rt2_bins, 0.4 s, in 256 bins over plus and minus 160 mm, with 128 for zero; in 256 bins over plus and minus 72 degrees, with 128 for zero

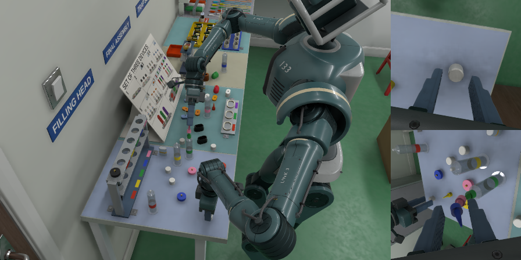R 407 -1 170, -1 66 -75, 16 -74 -65, 32. L 293 278 39, 0 0 -100, 9 100 0, 37. Base. Camera 243 897 991, 11 -72 -69, -99 -16 0

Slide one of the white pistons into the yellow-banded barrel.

0 128 128 128 128 128 128 180 128 128 117 128 127 128 224 128 128 128
